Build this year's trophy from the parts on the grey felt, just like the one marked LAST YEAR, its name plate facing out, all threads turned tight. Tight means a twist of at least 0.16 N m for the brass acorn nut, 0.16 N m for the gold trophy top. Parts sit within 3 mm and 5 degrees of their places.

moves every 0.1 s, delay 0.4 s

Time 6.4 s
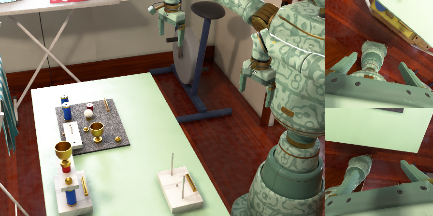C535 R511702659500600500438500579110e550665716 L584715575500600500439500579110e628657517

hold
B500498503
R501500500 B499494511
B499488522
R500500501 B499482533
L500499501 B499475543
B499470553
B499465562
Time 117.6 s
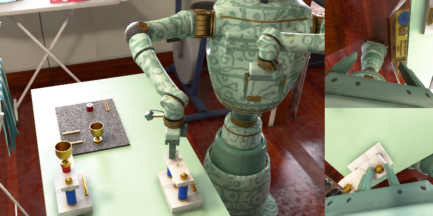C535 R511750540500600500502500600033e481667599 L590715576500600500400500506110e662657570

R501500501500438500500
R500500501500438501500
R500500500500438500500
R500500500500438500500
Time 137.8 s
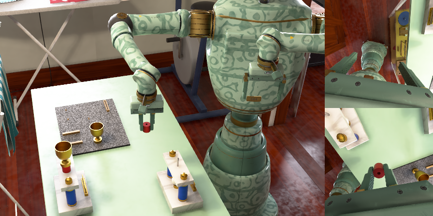C535 R491739558500600501401500488025e464671626 L590715576500600500400500506110e662657570

R532500459498494500500
R523504471498495500500
R511503485
hold
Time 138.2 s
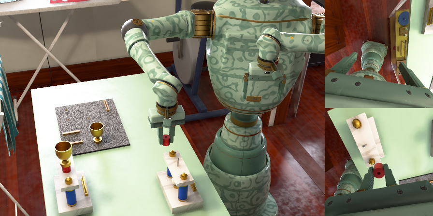C535 R505736539500600501403500478025e477666603 L590715576500600500400500506110e662657570

R500499499
hold
R500500500
R500504500
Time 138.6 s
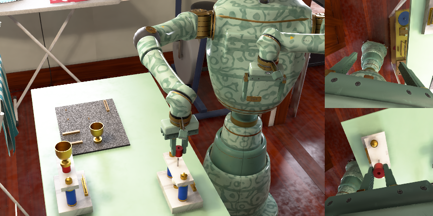C535 R515737526500600500404500471025e489668591 L590715576500600500400500506110e662657570

R500508500
R500508500
R500506500
R500505501
R501505501
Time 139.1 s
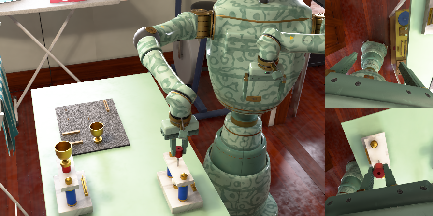C535 R515738526500600500404500471025e489668591 L590715576500600500400500506110e662657570

hold
R500501500
hold
hold
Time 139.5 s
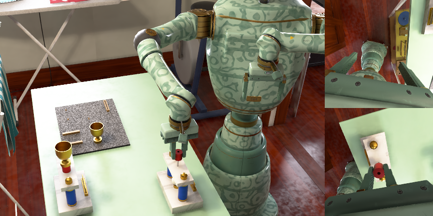C535 R515741526500600500404500471025e489670591 L590715576500600500400500506110e662657570

R500508501
R500517501
R500519501
R501515500500500500520
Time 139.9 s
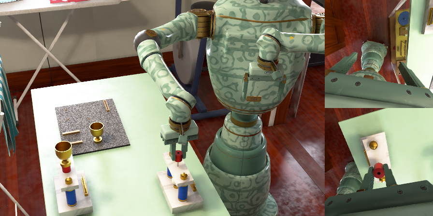C535 R515742526500600500404500471025e489670591 L590715576500600500400500506110e662657570

R501508500
hold
R500499501
hold
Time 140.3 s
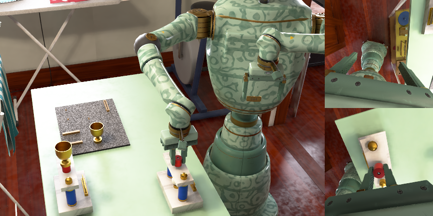C535 R515748526500600500404500471025e489673590 L590715576500600500400500506110e662657570

hold
hold
R497484503500493500503
R491469508500484500506
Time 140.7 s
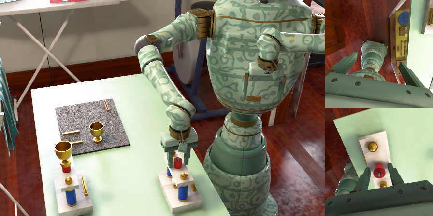C535 R515750526500600500404500471045e490674590 L590715576500600500400500506110e662657570

R477463521500476500500
R463468533500472500504e466486535
R453479541501469500500e462495544
R450490545501468500504e463505548
R448499546501468500500e466511552
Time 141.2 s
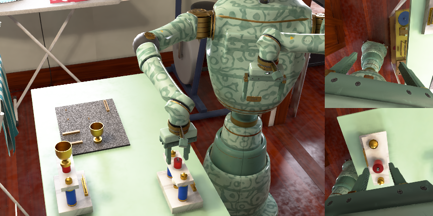C535 R514744527500600500408500461051e487672592 L590715575500600500400500506110e662657570

R449505546501469500504
R449509546501469500500
R449512546501468500504
R449515545501468501500
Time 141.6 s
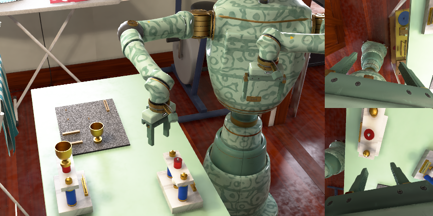C535 R496734542500600499432499426059e472670609 L590715576500600500400500506110e662657570

R450517544500469501504
R451520543500469500500
R452522543500469500504
R453524542500469501500
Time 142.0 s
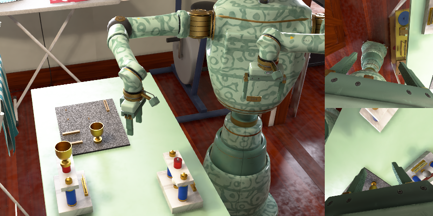C535 R475737561500600499472500404067e462676631 L590715576500600500400500506110e662657570

R455525540500470501500
R465525531500475501500
R477521520500482501500
R489513510500490501500
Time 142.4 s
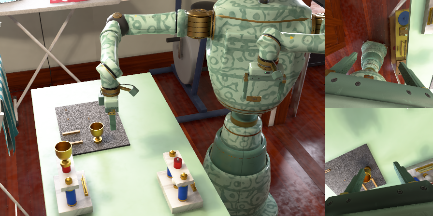C535 R455746579501600500516500401075e459680650 L590715576500600500400500506110e662657570

hold
hold
R501499500500500500500
hold
